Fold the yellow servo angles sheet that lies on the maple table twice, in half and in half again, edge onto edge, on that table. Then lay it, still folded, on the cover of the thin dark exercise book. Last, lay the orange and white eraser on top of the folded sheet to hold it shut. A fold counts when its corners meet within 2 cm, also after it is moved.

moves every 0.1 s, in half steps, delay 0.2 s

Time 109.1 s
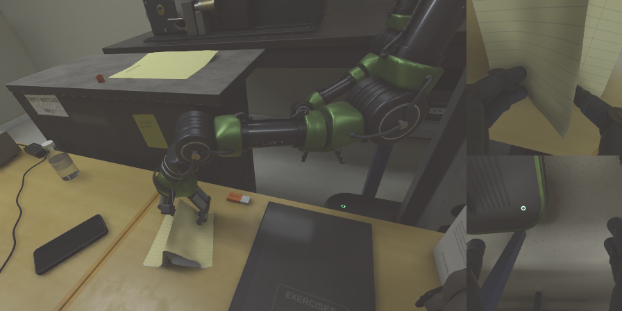C537 R572659439513599503410510543126t500425646i512574647m488574647e623561454 L460611342501600500401501511032t500525644i512475646m488476645e563557350

L503498500t500493498i500507499m500506499
L503496500t500494499i500507499m500506500
Lt500495499i500506499
L501494502t500496500i500505499m500504500
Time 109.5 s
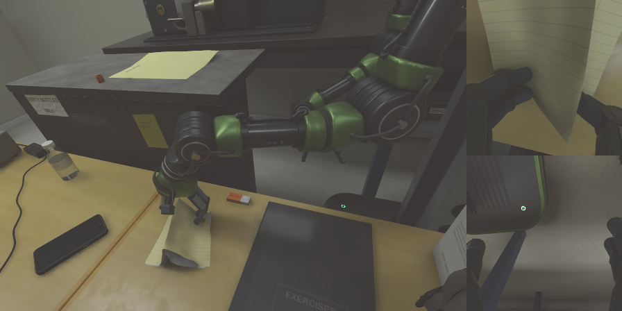C537 R572659439513599503410510543126t500425646i512574647m488574647e623561454 L460611341501600500401501511016t500516642i512482645m488483645e563557350

L501494502t500496499i500505499m500504499
L501492502t500496499m500504499
L503492500t500496499i500504499m500504499
L503492500i500504500
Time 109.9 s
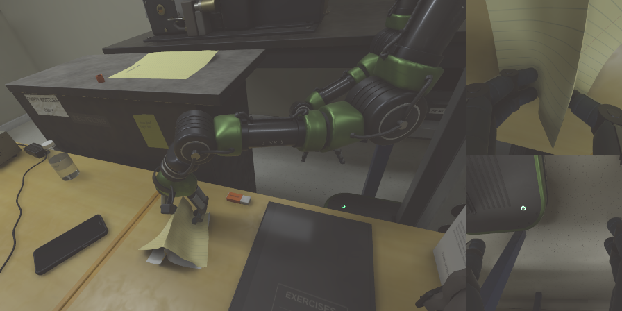C537 R572659439513599503410510543126t500425646i512574647m488574647e623561454 L460611342501600500401501511009t500513642i512486644m488487644e563557350

L503492500t500497500m500503500
Li500503500
Lt500497500i500503499m500503500
Lt500498500
